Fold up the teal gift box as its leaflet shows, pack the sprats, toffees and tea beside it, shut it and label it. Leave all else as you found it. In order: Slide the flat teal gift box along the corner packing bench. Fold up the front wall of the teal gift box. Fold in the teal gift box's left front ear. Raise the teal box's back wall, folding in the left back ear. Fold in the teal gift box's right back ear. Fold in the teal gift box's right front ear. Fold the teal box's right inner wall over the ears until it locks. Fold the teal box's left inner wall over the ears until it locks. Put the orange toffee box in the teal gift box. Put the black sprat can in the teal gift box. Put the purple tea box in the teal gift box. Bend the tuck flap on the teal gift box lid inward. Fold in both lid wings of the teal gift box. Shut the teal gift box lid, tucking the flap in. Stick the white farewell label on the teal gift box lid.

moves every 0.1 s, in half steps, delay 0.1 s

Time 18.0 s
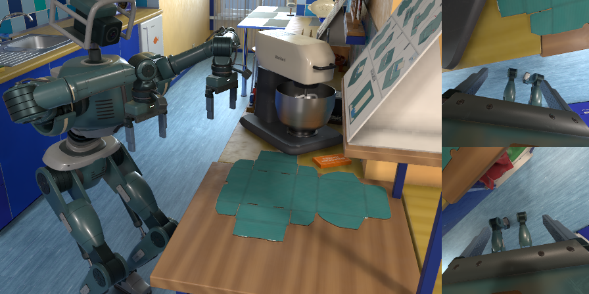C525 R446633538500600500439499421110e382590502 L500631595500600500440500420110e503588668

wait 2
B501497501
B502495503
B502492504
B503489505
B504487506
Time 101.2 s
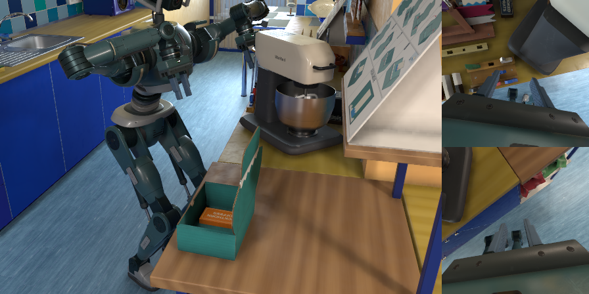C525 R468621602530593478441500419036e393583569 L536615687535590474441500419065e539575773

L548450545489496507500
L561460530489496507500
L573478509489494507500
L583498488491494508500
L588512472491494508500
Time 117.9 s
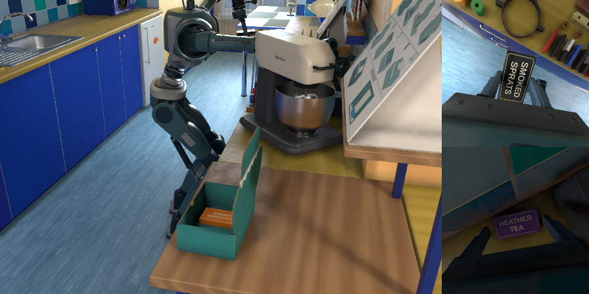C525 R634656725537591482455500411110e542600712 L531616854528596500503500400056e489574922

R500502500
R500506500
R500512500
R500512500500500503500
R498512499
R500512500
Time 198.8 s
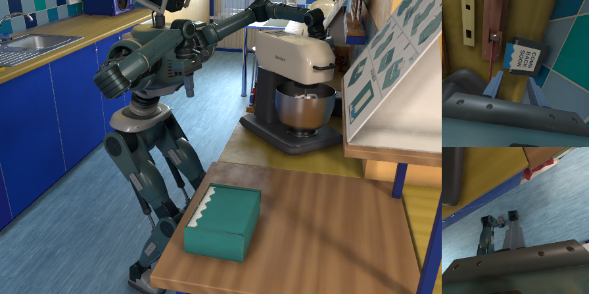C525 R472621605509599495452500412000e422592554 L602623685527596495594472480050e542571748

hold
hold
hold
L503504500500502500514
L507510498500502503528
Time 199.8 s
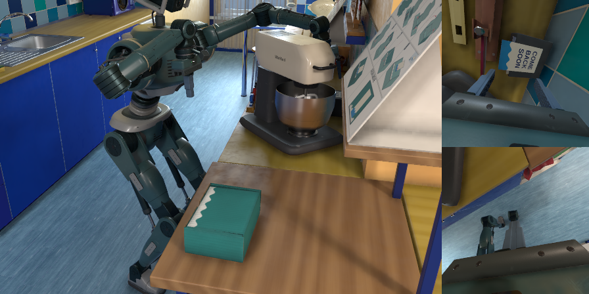C525 R472621605509599495452500412000e422592554 L606630684524597494594475479087e544575744

L513526497502500504513
L513526497500500503500
L510526498500500503500
L507520498500500503500e503506487
L507514498e500500490
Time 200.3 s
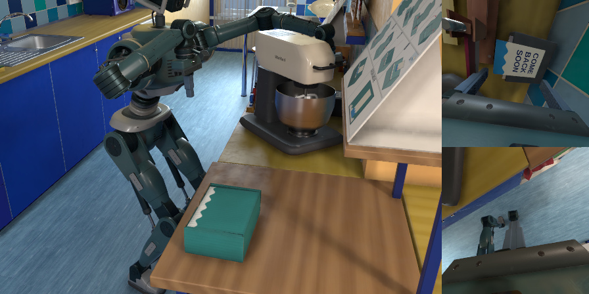C525 R472621605509599495452500412000e422592554 L609637683521598495595479479109e546579740

hold
hold
hold
L502508501
L504518501
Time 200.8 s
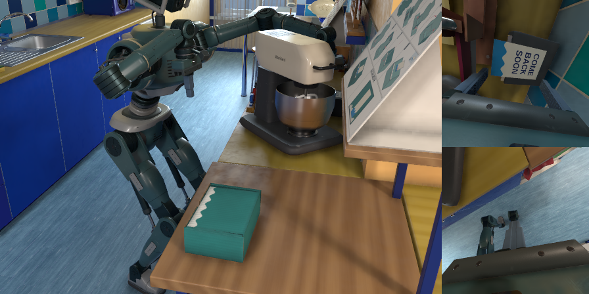C525 R472621605509599495452500412000e422592554 L610639682520598495595479478109e546579738

L507524501
L507526501
L506528499
L506526499
L504512498
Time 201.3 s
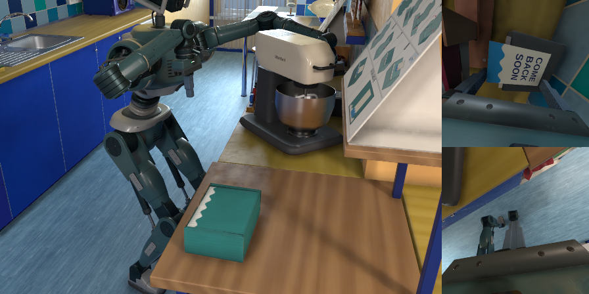C525 R472621605509599495452500412000e422592554 L611645683520598495595479479109e547583738

L501496498
L501488498
L503486500
L506484499
L506484499
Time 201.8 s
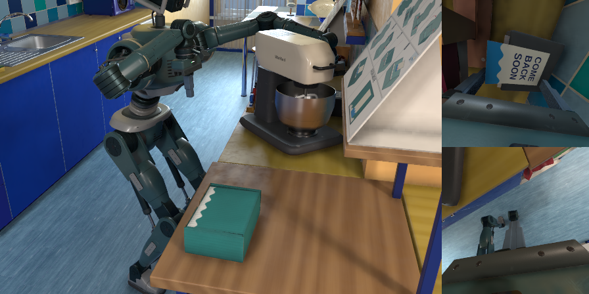C525 R472621605509599495452500412000e422592554 L612644683520598495595479479110e547583737

L506486499
L507486498
L507486498
L505490497
L504494498
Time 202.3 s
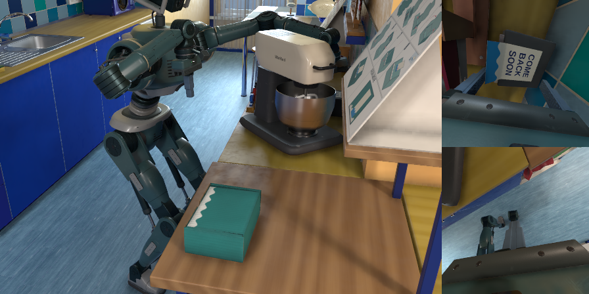C525 R472621605509599495452500412000e422592554 L614640682520598495595479479109e547582735

hold
hold
L500500500500498500486
hold
hold
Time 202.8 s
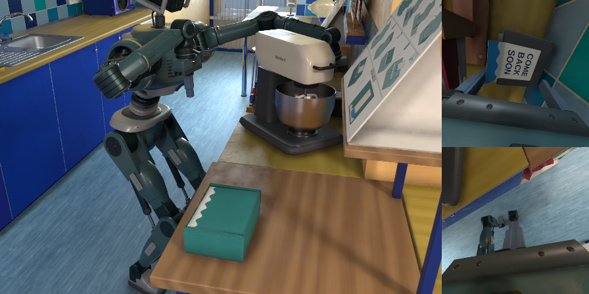C525 R472621605509599495452500412000e422592554 L614640682520598496596479479102e547582735

hold
L502500501500500500486
hold
L499500502500500497480
L493500502499500494500
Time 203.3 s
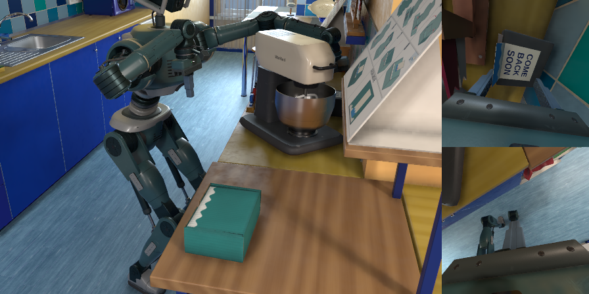C525 R472621605509599495452500412000e422592554 L614640682520598496596479479077e547582734

L489502504499500492480
L486502504498500490500
L483500504496500489480
L483500504497500487500e492486532
L485502503497500487480e491488529
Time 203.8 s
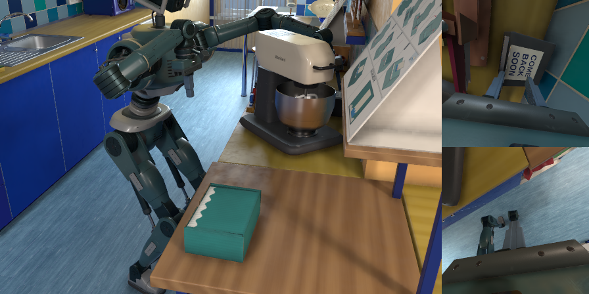C525 R472621605509599495452500412000e422592554 L611640683529595494593470480040e546580742

L486504504497500487500e491488526
L486506504496500489481e494496526
L485506503498500490500e495502525
L485506503496500489485e497508526
L486504501497500487500e495506525
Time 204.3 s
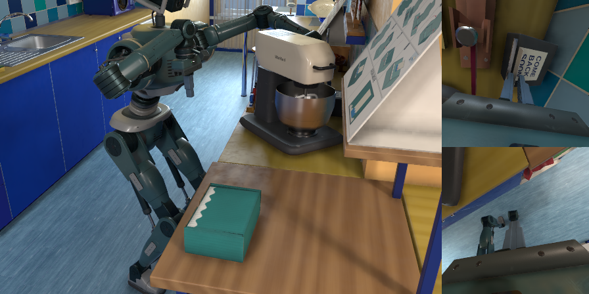C525 R472621605509599495452500412000e422592554 L607641684540591492589459481006e544578749

L489504504498500490500e498512522
L493504502e499514517
L494500501500500497500
L501494498500500497500
L507486498498500496500
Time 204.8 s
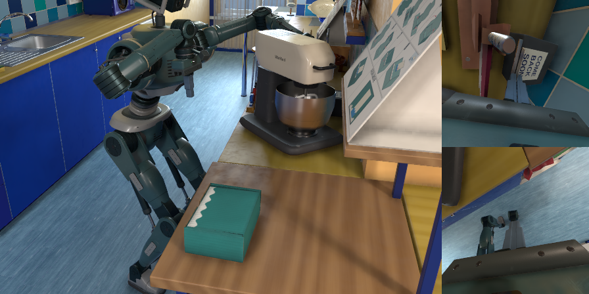C525 R472621605509599495452500412000e422592554 L605641684546588490586453481000e543581754

L513474497498500493500
L515464497497500487500
L518454497497500485500
L517448496497500482500
L517444496495500481500
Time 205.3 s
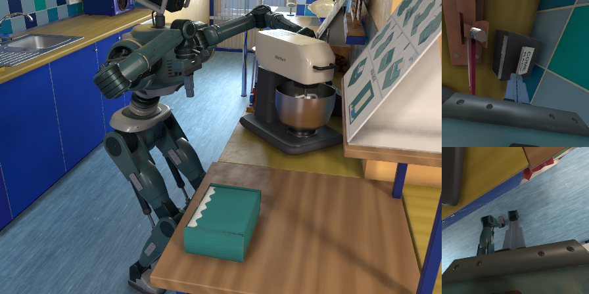C525 R472621605509599495452500412000e422592554 L609632683555583488581444482000e543579755

L508438499496500483500e488480511
L499430502497500487500e485474511
L490434502499500492500
L489450501499500494500
L492468501
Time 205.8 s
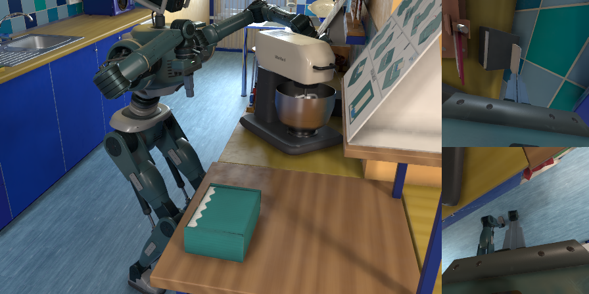C525 R472621605509599495452500412000e422592554 L609615683565575486573434484000e540574757

L497486500
hold
hold
hold
L489482504
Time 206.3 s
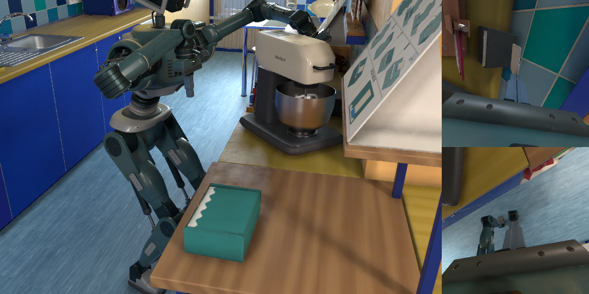C525 R472621605509599495452500412000e422592554 L608612683565575486573433484000e539573758

L475462511
L459440518
L445428522500502500500e475476531
L431432526500502503500e469474534
L420444530501500508500
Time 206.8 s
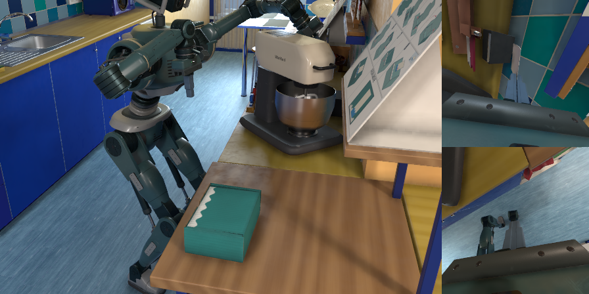C525 R472621605509599495452500412000e422592554 L598599687565574485573433484000e535569763

L412460534503500513500
L407472534504500514500
L400486529504500514500
L395498520504500514500e478492523
L394508516504500517500e479490519
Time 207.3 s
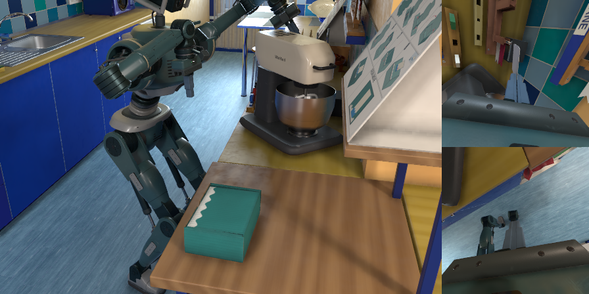C525 R472621605509599495452500412000e422592554 L573590695557581487579441482000e528567772

L393516510504502517500e484492513
L395526501504510517500e490496510
L396534494506518518500
L398542488507526516500
L403546482507532516500
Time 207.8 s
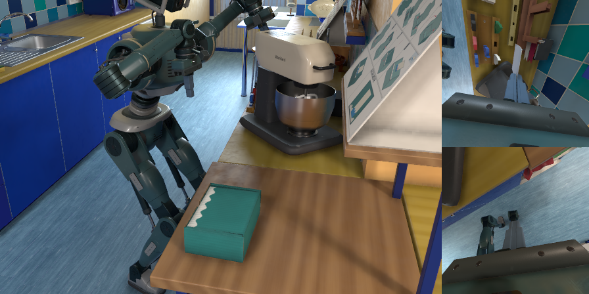C525 R472621605509599495452500412000e422592554 L545596696544589486584454472000e524566776

L420540483506528515500
L442528488504520511500
L470516493502510507500
hold
hold
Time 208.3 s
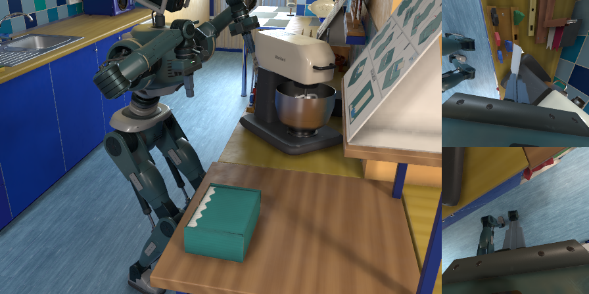C525 R472621605509599495452500412000e422592554 L530604692533593482581462455000e525565775

hold
hold
B500499500
B500497501
B500495501
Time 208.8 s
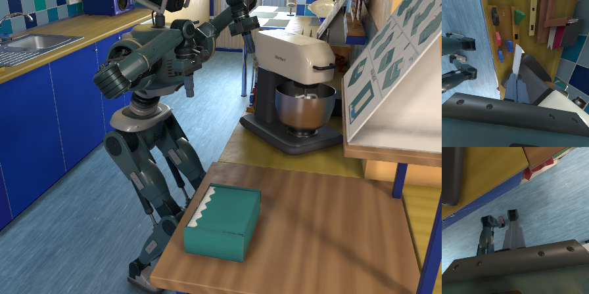C525 R472621605509599495452500412000e422592554 L530604692533593482581462455000e525565775

B500493502
B500491502
B500489503
B500487503
B500485503
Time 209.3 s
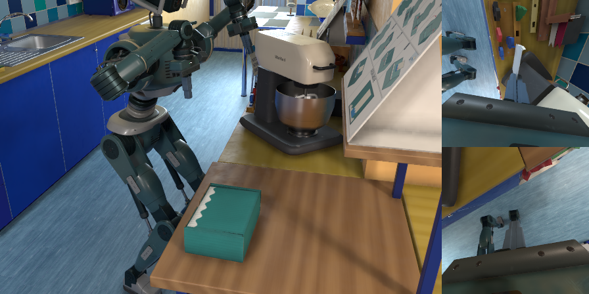C525 R471621601509599495453500412000e421592550 L527604689533593482581462456000e522565772

B499483504
B499481505
B500479505
B500478505
B500476506
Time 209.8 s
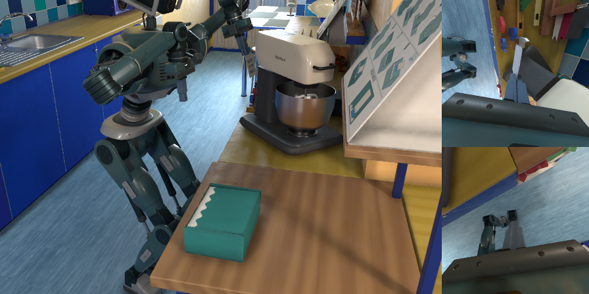C525 R467621593509599495454500411000e418592542 L522604682533593483582462457000e516565765

B500474506
B500473507
B499471507
B499470507
B500468507
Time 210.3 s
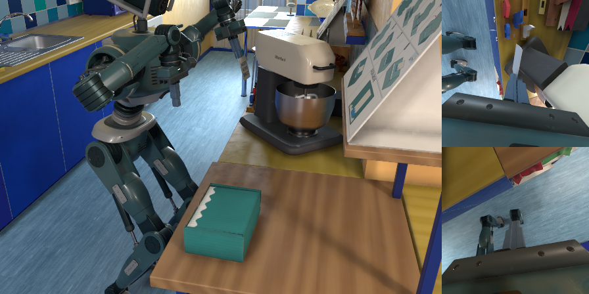C525 R462621581509599495457500410000e415592529 L515604671534593484583462459000e507565755

B500467508
B500466509
B500465509
B500464508
B499463509
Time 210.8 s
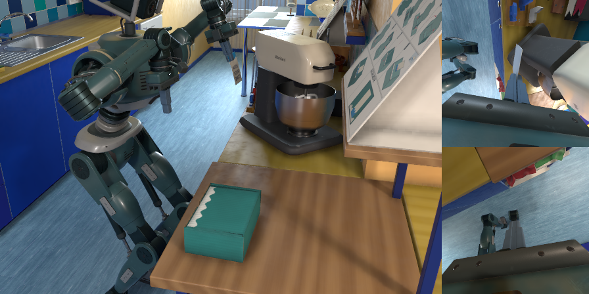C525 R457621566510599496459500409000e411592513 L507604658534593485584462462000e497565741

B499462509
B500461509
B500460509
B500460510
B499460510
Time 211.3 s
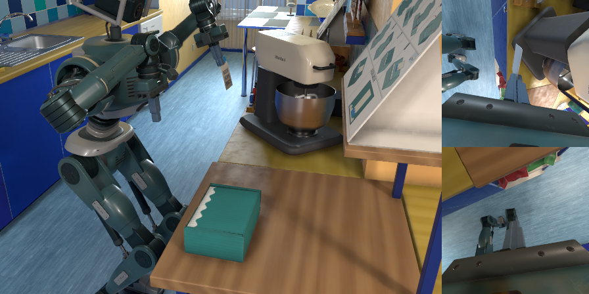C525 R451621548510599496463500407000e407592494 L498604642535593486586463465000e485565725

B499460510
B500459510
B500459510
B500459510
B500459510
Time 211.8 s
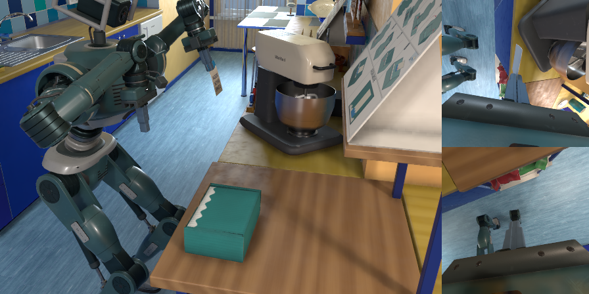C525 R445621530510599497466500406000e403592474 L489604625535593487587463468000e473565708

B500459510
B499460509
B499460509
B500460510
B500461510
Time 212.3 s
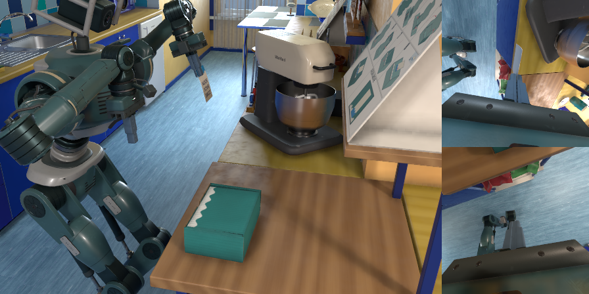C525 R441621511510599497470500405000e400592454 L480604608536593488588462471000e461565690

B500462509
B499462509
B499463509
B500464508
B500465508
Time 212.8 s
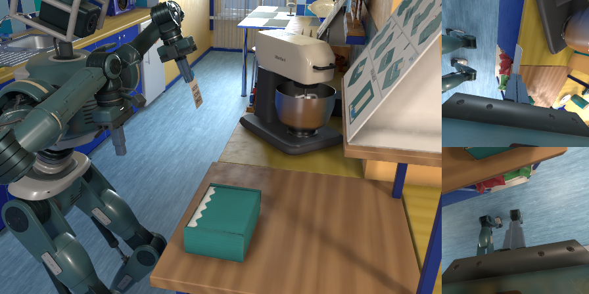C525 R437621493510599497473500404000e399592434 L473604592536593490589462474000e451565673

B500467508
B500468508
B500469507
B499470507
B499472507
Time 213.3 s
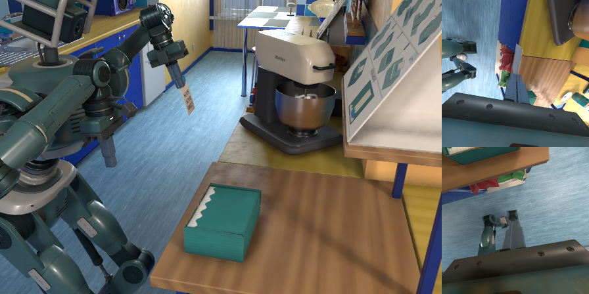C525 R434621478510599498476500403000e398592418 L468604577536593491590462477000e443565657

B500474507
B500476506
B500477505
B500478505
B500480505
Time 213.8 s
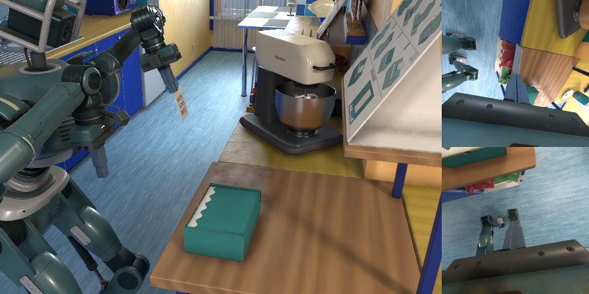C525 R432621466510599498478500402000e397592405 L464604566537593492590462479000e437565645

B499483504
B499485504
B500486503
B500488503
B500490502
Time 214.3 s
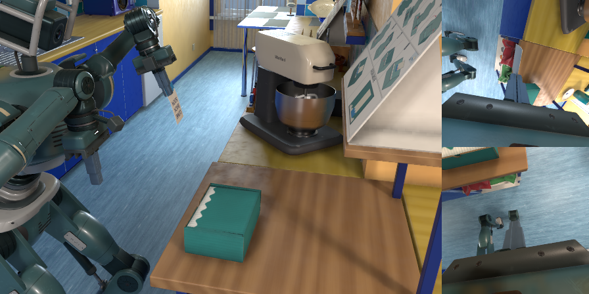C525 R431621459510599498479500402000e397592396 L461604559537593492591462480000e433565638

B500492502
B500494502
L500500500 B500496501
hold
hold
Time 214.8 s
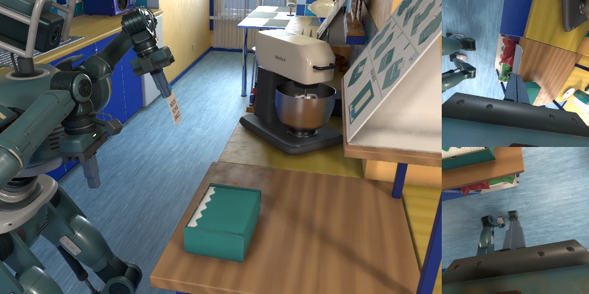C525 R431621456510599498480500402000e397592393 L460604556537593492591462481000e432565634

hold
B500499500
B500496501
B500491503
B501485504
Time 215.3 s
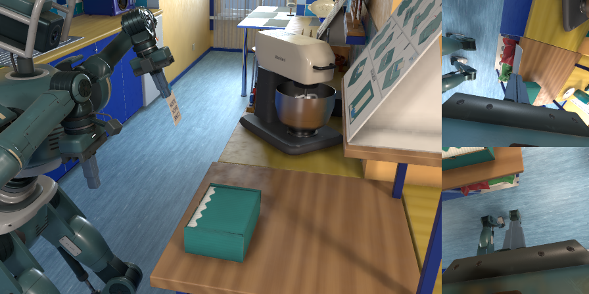C525 R431621455510599498480500402000e397592392 L460604556537593492591462481000e431565633

B501480505
B501476507
B501472508
B502469509
B502466509
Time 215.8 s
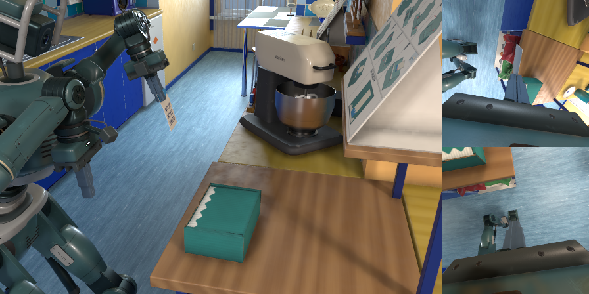C525 R430621444510599498482500402000e398592382 L457604546537593493591462483000e427565624

B502464510
B501463510
B501464510
B502464510
B502465510
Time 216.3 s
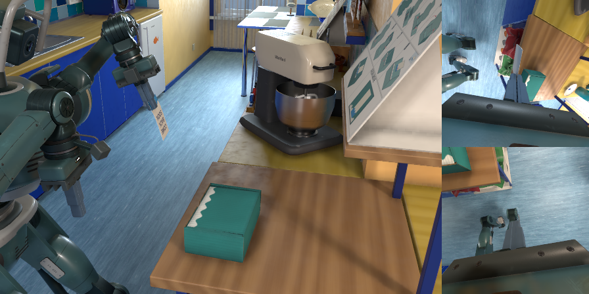C525 R430621427510599499486500401000e400592364 L453604529537593495592462486000e420565607

B502467510
B501471509
B501475507
B501479506
B501483505
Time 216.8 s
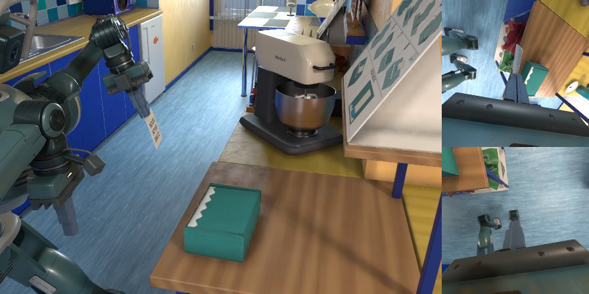C525 R431621413510599499489500401000e403592348 L450604516537593496592462489000e415565592

B500488503
B500493501
hold
hold
hold
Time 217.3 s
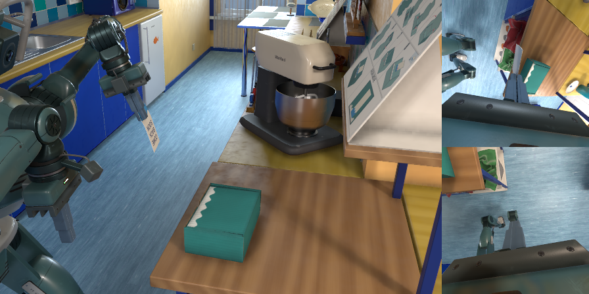C525 R431621409510599499490500400000e404592343 L450604512537593496592462490000e413565587

hold
hold
R521506507503504503500 L513506487500502497500
R543510514509510505500 L529514472499502492500
R567516522515516507500 L547522456497504487500
R585520529518520510500 L559526445496506483500
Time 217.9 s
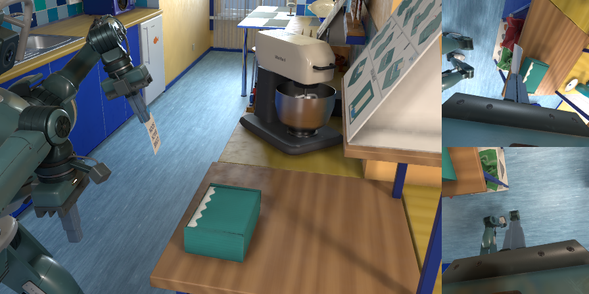C525 R435622411509600502487503401000e407593344 L453605510540592496591460489000e416564585

R595522532520522511500 L564528439495506481500
R598524532520522511500 L565528437495506481500
R598522532519522508500e544512531 L565528437495508481500e542488452
R593520532519522508500 L563526440494508482500e544500456
R578516525515518507500 L549520450497506485500e564544467
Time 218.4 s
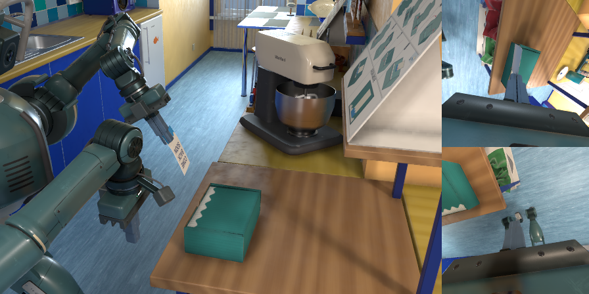C525 R460628419500598518467517407000e419598352 L469612494554584490583445486000e428561573

R562514520512514505500 L539516459497504487500e570574478
R553512518512512505500 L535514467496502489500e558570480
R556510520512514505500 L538514464496504489500e544554474
R573516524515518507500 L550520453496506486500e542548465
R589520530518520510500 L558526442497506482500e543544455
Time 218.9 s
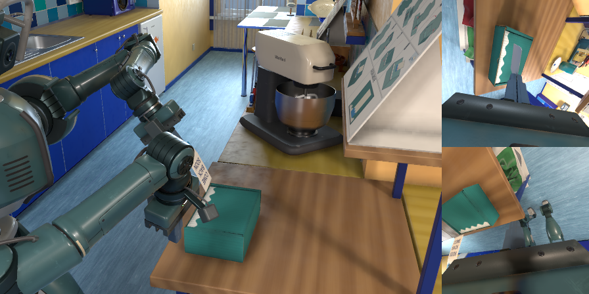C525 R477631425497595530452525416000e427601359 L481617483562577486575436484000e443575565

R589520530518520510500 L562528437495506481500e538540451
R576516527515518507500 L558526442494506482500e530536457
R550510518510512503500 L545520455496506486500e522530467
R526504509504506501500 L531512469499504489500e516528477
L514504483
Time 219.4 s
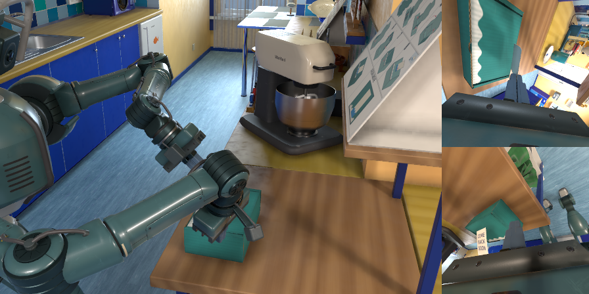C525 R498636432495590544438531429000e437604372 L496624468572566480564425483000e453585554

hold
L500500500
hold
R503500505
R512502523 L500504500e502512504
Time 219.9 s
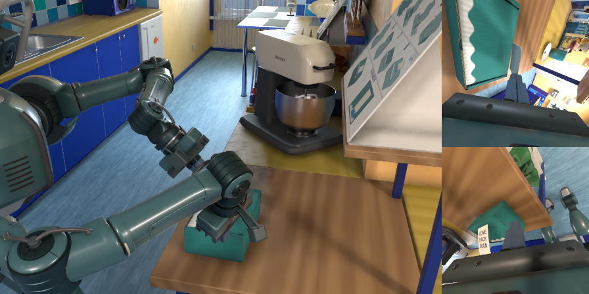C525 R499636433496590544437532429000e437604373 L498624466574564480562423483000e454587552

R521502546 L500510500e504524501
R531504570502500501500 L500516500e504524501
R534506575 L497522500498500499500e503528505
R527506559 L493526502e503540505
R518502538 L487528503498500496500e502548510
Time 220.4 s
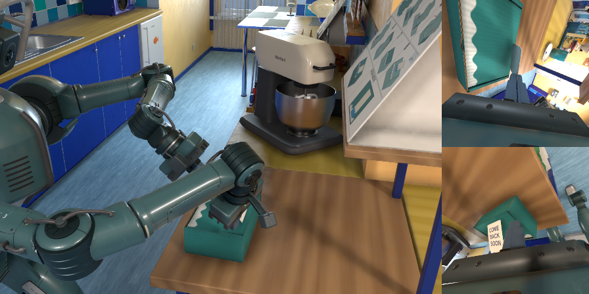C525 R505637446495589545437532429000e443603386 L498628466574564480562423483000e455593552

R510502526 L483526504498500493500e501550506
R506504531e503498513 L482526506498500493500e499546507
R507508548e510504535 L483528504498500493500e497548510
R511510561e512504554 L485530503496500492500e495554506
R511514561 L489530504498500493500e494550501
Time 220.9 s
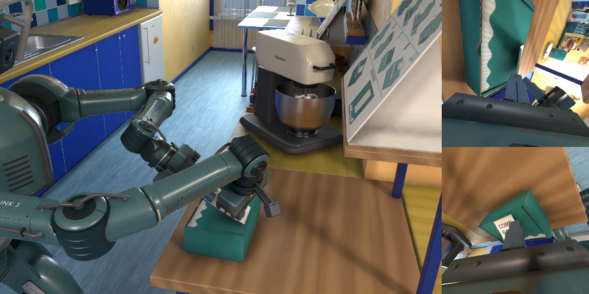C525 R508638456496589545437532430000e446602395 L494635467577560478557420484000e454605554

R509516549 L490528502499500494500e494542501
R506520531 L493520499e496532499
R503522515 L497512500498500499500e495526503
R502522507
R502518504
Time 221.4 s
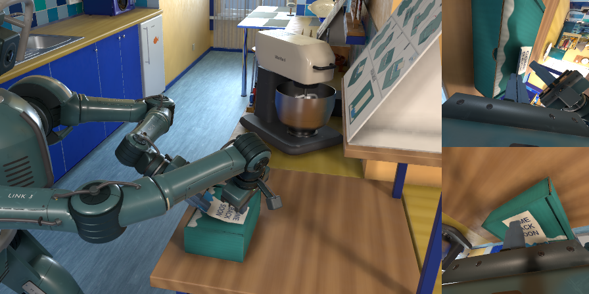C525 R510643467495589545437532429000e448603406 L492641468580556478554417485000e453616555

R502510501
R500508500
hold
hold
L500498497500502500510
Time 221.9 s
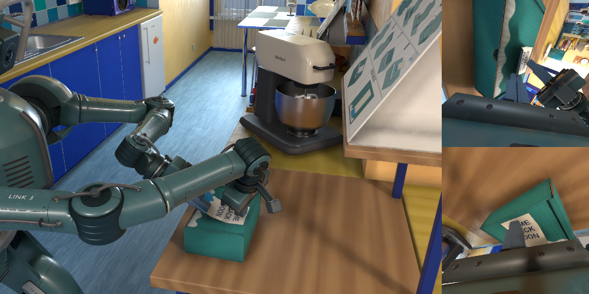C525 R510644468496589545437532430000e448604406 L492642468580556479554417485000e453616555

L498496499500502500513e497512500
L494494501e496518502
L489494504e496516502
L475490508e494520501
R500504500 L462486515499500502513e489532507
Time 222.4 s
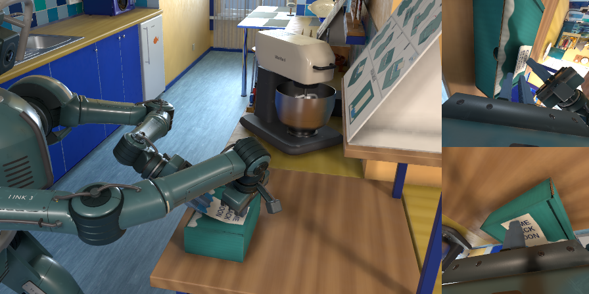C525 R510645468496589545437532430000e448604406 L490640468580556478554417485013e452619554

R500498500 L456480531501500506500e484532516
R499492502498498499500 L460474548502500510520e483514527
R493488502492488491500 L466468566506500515500e482486547
R486486504484476482500 L475464578507500519519
R481492505478466474500 L500468585508500525500
